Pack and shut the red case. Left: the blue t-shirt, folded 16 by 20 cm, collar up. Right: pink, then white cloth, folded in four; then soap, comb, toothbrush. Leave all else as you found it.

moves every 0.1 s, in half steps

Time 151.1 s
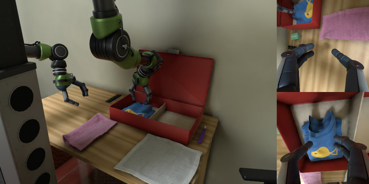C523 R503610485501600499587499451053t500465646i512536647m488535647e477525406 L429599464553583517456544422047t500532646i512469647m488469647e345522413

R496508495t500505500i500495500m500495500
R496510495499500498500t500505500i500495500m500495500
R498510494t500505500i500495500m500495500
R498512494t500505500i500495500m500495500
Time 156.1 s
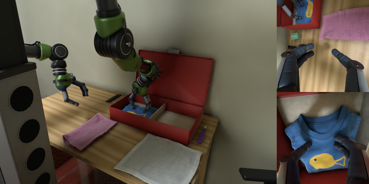C523 R502622485502600499587498451058t500462646i512537647m488537647e479524411 L429599464553583517456544422047t500532646i512469647m488469647e345522413

R500500500t500497500i500503500m500504500
Rt500496500i500504500m500505500
Rt500496500i500503500m500505500
Rt500496500m500504500
Rt500495500i500504500m500506500
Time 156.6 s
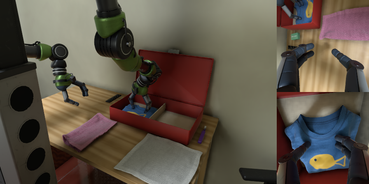C523 R502622485502600499587498451064t500459646i512539647m488540646e479524411 L429599464553583517456544422047t500532646i512469647m488469647e345522413

R499500498t500494500i500505500m500506500
Ri500506500m500506500
Rt500496500
Rt500494500i500506500m500505500
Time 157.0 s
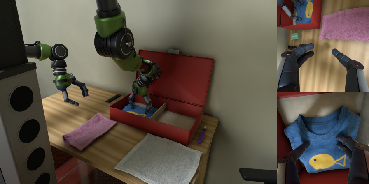C523 R502622485502600499587498451072t500455646i512544647m488545646e479524411 L429599464553583517456544422047t500532646i512469647m488469647e345522413

R500500500i500506500m500505500
Rt500492499i500508500m500507500
Rt500493499i500505500m500505500
R500500500i500501500m500501500
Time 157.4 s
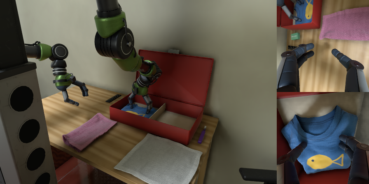C523 R502622485502600499587498451086t500448645i512550647m488551647e480523411 L429599464553583517456544422047t500532646i512469647m488469647e345522413

Rt500499500
Rt500509500i500495500m500494500
Rt500517500i500490500m500489500
Rt500521499i500486500m500486500
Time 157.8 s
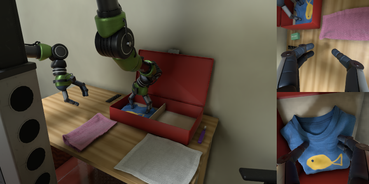C523 R502622485502600499587498451070t500457645i512544647m488544647e480523412 L429599464553583517456544422047t500532646i512469647m488469647e345522413

Rt500514499
Rt500509499i500491499m500491499
Rt500505500i500493499m500492499
Rt500502501
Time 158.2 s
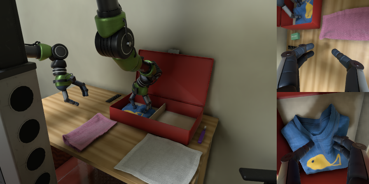C523 R502622485502600499587498451047t500469644i512533646m488534646e480523412 L429599464553583517456544422047t500532646i512469647m488469647e345522413

Ri500497500m500496500
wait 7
R499496498
hold
R499494498
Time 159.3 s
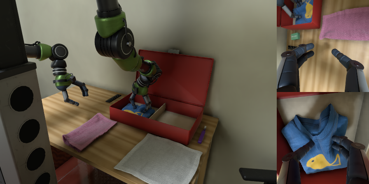C523 R502622485502600499587498451046t500469645i512532646m488532646e480523411 L429599464553583517456544422047t500532646i512469647m488469647e345522413

R499492498t500499500m500500501
R499484498501500502500t500495501i500504501m500504501
R499476498t500496500i500503500m500503500
R499468498t500487500i500512500m500511500
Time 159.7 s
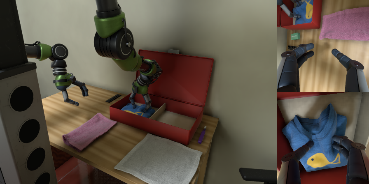C523 R502620485501600499587499451051t500466646i512534647m488534647e479524410 L429599464553583517456544422047t500532646i512469647m488469647e345522413

R499462498501500502500t500483500i500517500m500516500
R499460498i500515500
R499456498
R502452499
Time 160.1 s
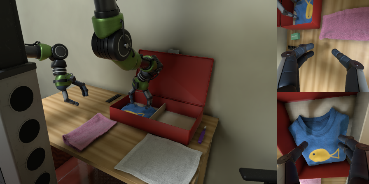C523 R502614485500600500587499451082t500450646i512549647m488549647e478524408 L429599464553583517456544422047t500532646i512469647m488469647e345522413

R502450499
R504450498
R504454498
R504462498
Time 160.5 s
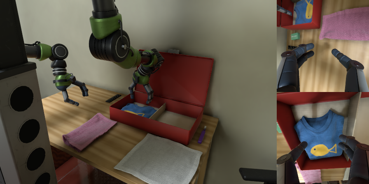C523 R503606485500600500587499451084t500449646i512550646m488550647e476525405 L429599464553583517456544422047t500532646i512469647m488469647e345522413

R502474499
R502484499
hold
hold
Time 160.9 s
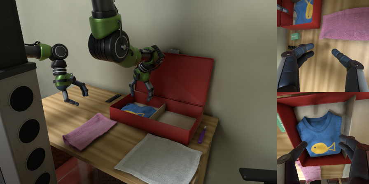C523 R503603485500600499587499451084t500449646i512550646m488550647e476525405 L429599464553583517456544422047t500532646i512469647m488469647e345522413

hold
R498500501t500496500i500503500m500504500
R500500504t500495500i500504500m500505500
R500502506t500494500i500505500m500506500
R501504508i500504500
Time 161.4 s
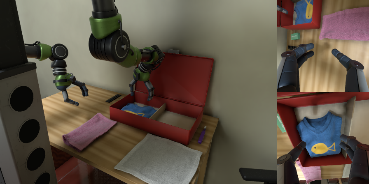C523 R504603486500600499587499451092t500445646i512553646m488554647e476525405 L429599464553583517456544422047t500532646i512469647m488469647e345522413

R500506506t500495500i500505500m500505500
R500508506i500505500m500504500
R500510506t500495500i500506500m500505500
R500512506499500498500t500496500m500504500
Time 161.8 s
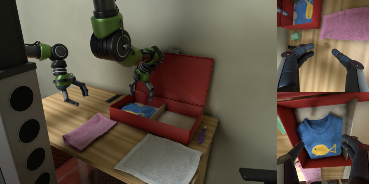C523 R504605487500600499587499451102t500440646i512559647m488559647e477524407 L429599464553583517456544422047t500532646i512469647m488469647e345522413

R500512506t500495500i500505500m500505500
R500512506t500495500i500504500m500505500
R500514504t500495500i500505500m500505500
R500516504t500496500i500505500m500505500
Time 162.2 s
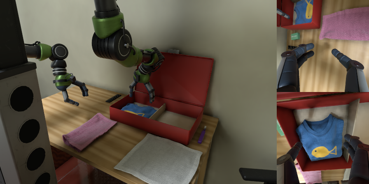C523 R504607488501600499587499451113t500434646i512564647m488565647e478524409 L429599464553583517456544422047t500532646i512469647m488469647e345522413

R502518504501500497500t500496500i500505500m500505500
R501518502t500496500i500504500m500504500
R501518502t500495500i500504500m500504500
R499520503t500496500i500504500m500504500
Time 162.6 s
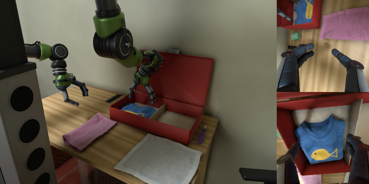C523 R504610489502600499587498451123t500429646i512570647m488570647e479524410 L429599464553583517456544422047t500532646i512469647m488469647e345522413

R500520504t500496500i500504500m500504500
R501522502m500502500
R501526502
R500532500
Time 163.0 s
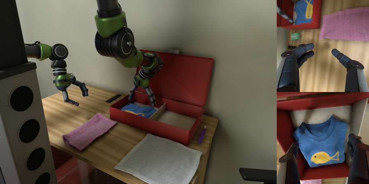C523 R504614490502600499587498451126t500425646i512574646m488574647e480523412 L429599464553583517456544422047t500532646i512469647m488469647e345522413

R500536500
R501536502
R500532500499500498500
R499528498
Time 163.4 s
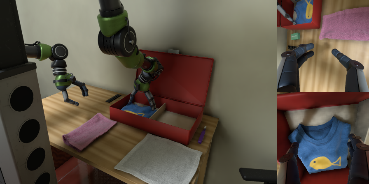C523 R505620490502600499587498451126t500425646i512574646m488574647e482522415 L429599464553583517456544422047t500532646i512469647m488469647e345522413

R499524498
R500522500500500500500
R499518498
R499516498t500502500i500498500m500499500
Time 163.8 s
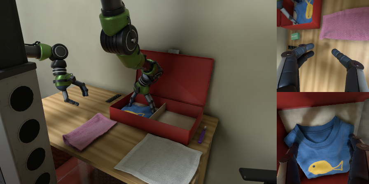C523 R505624490502600498587497451126t500425646i512574646m488574647e483521418 L429599464553583517456544422047t500532646i512469647m488469647e345522413

Rt500508503i500493502m500494502
R501506497t500517505i500487504m500487504
R503504497t500528506i500480505m500479505
Rt500530505i500480504m500479504
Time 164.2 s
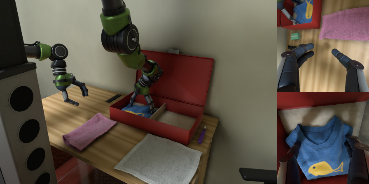C523 R505624490502600499587498451119t500430647i512566649m488567649e484521419 L429599464553583517456544422047t500532646i512469647m488469647e345522413

R504506494t500526503i500484502m500484502
R503508492t500520500i500489500m500489500
R505508491t500515499i500492499m500492499
Rt500512498i500493499m500492499
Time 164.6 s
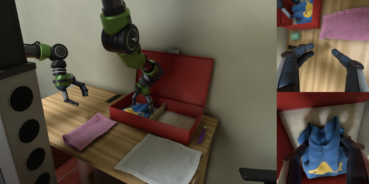C523 R505624490501600500587499450073t500457650i512547651m488547651e484521419 L429599464553583517456544422047t500532646i512469647m488469647e345522413

R503508492t500511497i500492498m500491498
R503506492t500506497i500495497m500494497
R501498493t500511495i500486495m500486495
R500486494t500508496i500489496m500489496
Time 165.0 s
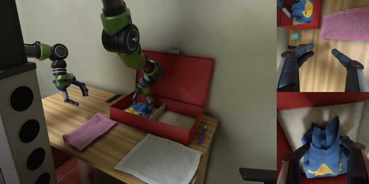C523 R506624490502600499587498450054t500466647i512538648m488538648e484521419 L429599464553583517456544422047t500532646i512469647m488469647e345522413

R500468496t500498499i500499499m500499499
R499450498t500496500i500501500m500501500
R499436498t500484501i500512500m500512500
R498430496t500495501i500503500m500502500
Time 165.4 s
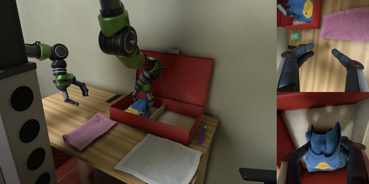C523 R506618489502600499587497450053t500465645i512535647m488536647e482523414 L429599464553583517456544422047t500532646i512469647m488469647e345522413

R499428498t500489500i500510500m500509500
R499434498t500485500i500515500m500514500
R500442500t500477500i500523500m500523500
R499452498t500479500i500521500m500522500
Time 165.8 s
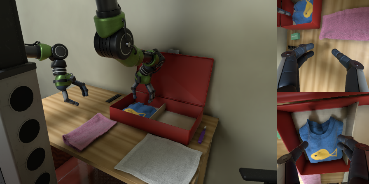C523 R506607489502600499587497451086t500448646i512551647m488551647e479524410 L429599464553583517456544422047t500532646i512469647m488469647e345522413

R499468498
hold
Rm500502499
Ri500501500
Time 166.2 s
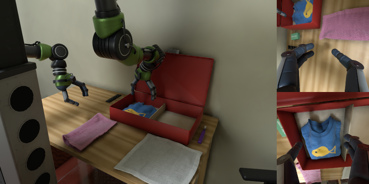C523 R506604489502600499587497451113t500435646i512564647m488565647e478524409 L429599464553583517456544422047t500532646i512469647m488469647e345522413

hold
Ri500501500
B500499497
B499498490
B497495479
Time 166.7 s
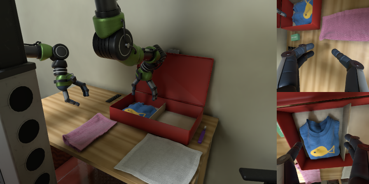C523 R507604488502600498586497450113t500434646i512565647m488565646e479524408 L430599464553583517455544423047t500532646i512469647m488469647e346522413

B496493468
B495490457
B494488447
B492486438
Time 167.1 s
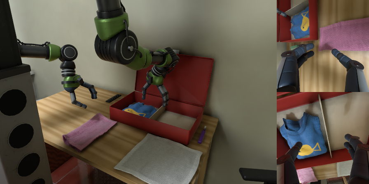C523 R523604470502600498578497438113t500434646i512565647m488565646e483524397 L443599456555583509445544430047t500532646i512469647m488469647e351522417

B491484431
B490483426
B490482421
B489482418
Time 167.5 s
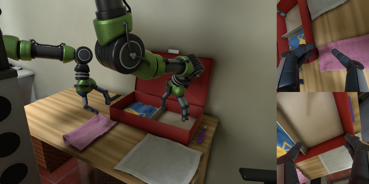C523 R542604437502600498563497422113t500434646i512565647m488565646e487524375 L461599441556583497431544443047t500532646i512469647m488469647e363522423

B489482417
B489482418
B490482420
B490483424
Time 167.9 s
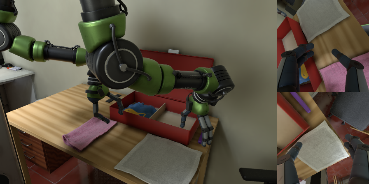C523 R553604403501600498546497411113t500434646i512565647m488565646e486524351 L475599424554583486420544459047t500532646i512469647m488469647e376522427

B491485430
R498498501 B492486436
B493487444
B494489453
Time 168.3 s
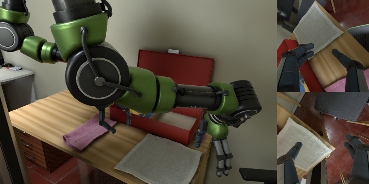C523 R556604367501600498527497404113t500434646i512565647m488565646e481524332 L484599404550583475414544476047t500532646i512469647m488469647e388522427

B496492464
B497495475
B499497487
hold
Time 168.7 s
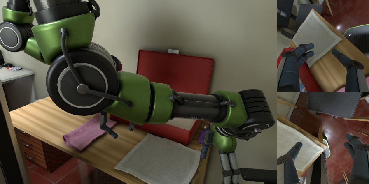C523 R556604357500600498520497402113t500434646i512565647m488565646e478524325 L486599397548583472412544482047t500532646i512469647m488469647e392522427

hold
hold
hold
hold
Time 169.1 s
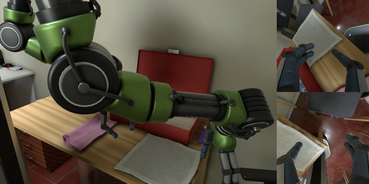C523 R556604357500600497521497402113t500434646i512565647m488565646e478524325 L486599398548583472412544481047t500532646i512469647m488469647e393522427

hold
R497498499 L503500501500496500500
R496498500500498500500m500499500 L509502507500490500500
R492498501500494500500t500504501i500497501m500496501 L521506513501480502500
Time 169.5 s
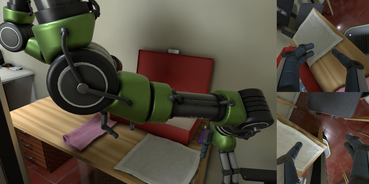C523 R556603357500600497521497402113t500434646i512565647m488564646e478524325 L487599398549583473413544479047t500532646i512469647m488469647e393522427

R486500502500492500500t500503500i500497500m500497500 L532510519499472503500
R482500503500490500500t500505501i500496501m500495501 L542514524500462504500
R479500502500488500500t500512502i500490502m500490502 L547516526500456504500
R477498503500488500500t500500499i500501500m500499500 L550514527500452504500
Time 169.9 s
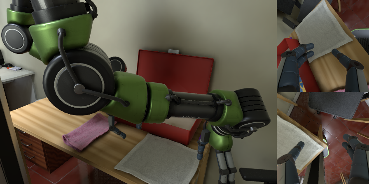C523 R553604357501600497527497404098t500443647i512559648m488558648e477524324 L494602402551584483418542461047t500532646i512469647m488469647e397523425

R476500504500488500500t500506500i500495500m500495500 L548514528500450506500
R476500504500488500500t500497498i500502498m500501498 L548514528500448504500
R476500504500486500500t500501499i500499499m500499499 L546514527500448504500
R476500504500486500500t500498499i500502499m500501499 L542512524500450504500
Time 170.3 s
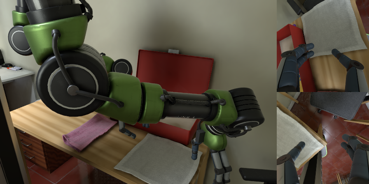C523 R550604358501600497533497406098t500442646i512558647m488557647e474525324 L502604407551586498431540439047t500532646i512469647m488469647e403524425

R474500506500486500500t500506500i500496500m500495500 L542512522500450504500
R474502506500488500500t500502500i500498500m500498500 L539510521498450505500
R474502506500488500500t500505500i500497500m500496500 L536510520498452505500
R474502506500488500500t500513500i500490500m500490500 L532510519496454506500
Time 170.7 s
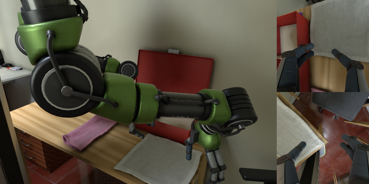C523 R546604359501600497540497408091t500446646i512556647m488553646e472525324 L509606411547587511449537422047t500532646i512469647m488469647e408525424

R473502507500486500500t500502500i500496500m500497500 L531508517494454507500
R473502507500486500500i500497500 L528508516492454508500
R473502507500486500500t500497500i500499500m500501500 L527508517492456508500
R473502507500488500500 L526508515492456506500
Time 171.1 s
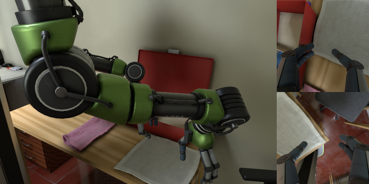C523 R542605360501600497547497412084t500449646i512551647m488550647e469525324 L513608414540590519469532410047t500532646i512469647m488469647e414526424

R473502507500488500500t500502500i500497500m500498500 L525508513493456505500
R473502507500488500500t500503500i500498500m500497500 L524506512493456505500
R473502509502486499500t500510500i500493500m500492500 L524504510492456506500
R472504510500486500500t500501500i500499500m500499500 L523504508490456506500
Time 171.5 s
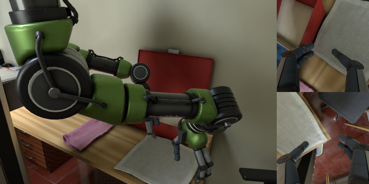C523 R538605361502600498553497415075t500454646i512547647m488545647e467525323 L517609416531592524491527404047t500532646i512469647m488469647e419526423

R472504510500486500500t500509500i500493500m500493500 L523502508490456506500
R470504510500486500500t500499500i500498500m500499500 L524502505490456506500
R470504510500486500500t500502500i500497500m500497500 L523500503488456507500
R468504511500486500500 L524500501486458508500
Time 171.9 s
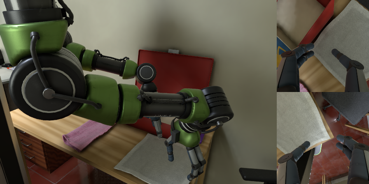C523 R534606363502600498559497419070t500456646i512544647m488543647e465526322 L521610417523594524512522403047t500532646i512469647m488469647e424526423

R466506512500484500500t500502500i500497500m500498500 L523500499485458506500
R462508513500484500500t500504500m500496500 L525500498485458506500
R461512516500484500500t500503500m500497500 L523500497485456506500t500499500i500501500m500501500
R459512517500484500500t500504499i500496499m500496500 L525500498485456506500
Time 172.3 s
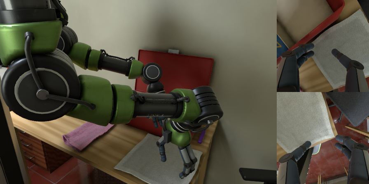C523 R528608365502600497567497425064t500459646i512541647m488540647e462526322 L525610417512597520537514408046t500532646i512469647m488469647e430525423

R459514517500482500500t500511498i500491499m500491499 L523500497485458506500
R459514517501482502500t500502500i500498500m500498500 L523502499487458505500
R459516517501482502500t500508499i500494499m500493499 L523504499487460505500
R461516516502484499500t500498501i500500501m500501501 L525506498489462505500
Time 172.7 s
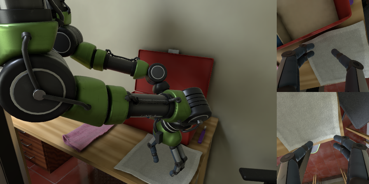C523 R521610368502600498574497433052t500466645i512536646m488534646e460526321 L529611416505599515557509418045t500532646i512469647m488470647e434525423

R461518516502484499500t500500501i500497500m500499500 L527508497488464503500
R465518515500484500500t500498501 L527512497488464503500
R467518514500484500500t500501500i500497500m500498500 L527514497490464502500
R470518512500484500500t500505499m500497500 L525518498490466502500
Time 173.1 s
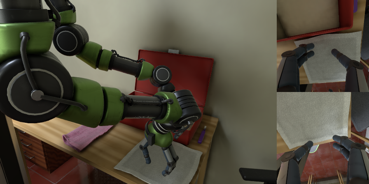C523 R516613371502600498579497439051t500465646i512533647m488534646e459526320 L534613416500600509572506431045t500532646i512469647m488470647e440523423

R474520511500484500500t500503500i500497500 L523518499490466502500
R480520508500482500500t500505499i500496500m500496500 L517520499490466502500
R483520507500484500500t500511497i500491498m500491498 L513520499490466502500
R487518505t500500501i500499500m500499500 L506522500492476501500
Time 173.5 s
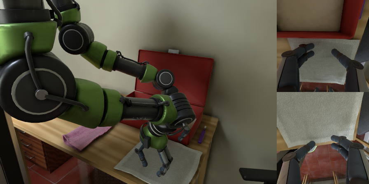C523 R513617372503600498585497447037t500474644i512528646m488528646e459526320 L537616416498600503584504446045t500532646i512469647m488470647e445522424

R491518504500494500500t500497501 L504520500
R494520502 L501520502
R494522502 L501520502
R496522502 L498522501
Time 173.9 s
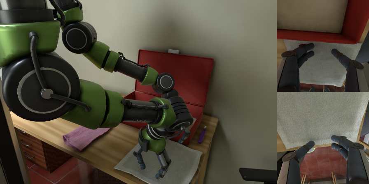C523 R512620372503600498586497448044t500469646i512530647m488530646e461526321 L537620416498600501586503448045t500532646i512469647m488470647e448521424

R494524502 L501522502
R496524502 L498524501
R496524502 L498524501
R496522502 L497522499
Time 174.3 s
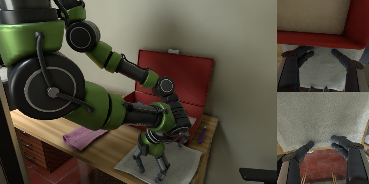C523 R511624373502600498586497449045t500468646i512530647m488530646e462526322 L537624416498600501586503448045t500532646i512469647m488470647e451520424

R498520501 L500520500
R497516499 L499516498
R497512499 L498510501
L497506499
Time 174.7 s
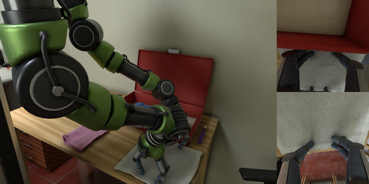C523 R511626373502600498586497448045t500469645i512530647m488530646e464526323 L538626416498600501586502448044t500531645i512469647m488470647e454519424

Lt500501500
hold
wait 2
Rt500506499i500495499m500495499 Lt500495499i500504499m500505499
Rt500512497i500490498m500491498 Lt500489497i500509498m500509498
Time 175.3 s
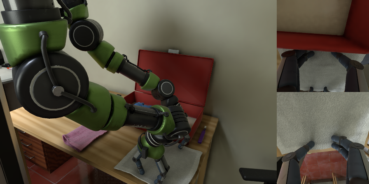C523 R511626373502600499586498448042t500470645i512529646m488529646e464526323 L538626416498600501586502448042t500530645i512470646m488471646e454519424

Rt500517495i500487497m500487497 Lt500484496i500512497m500512497
Rt500514497i500489498 Li500510498m500510498
Rt500506500i500494500m500494500 Lt500495500i500505500m500506500
Rt500500502i500498501m500498501 Lt500500502m500502501
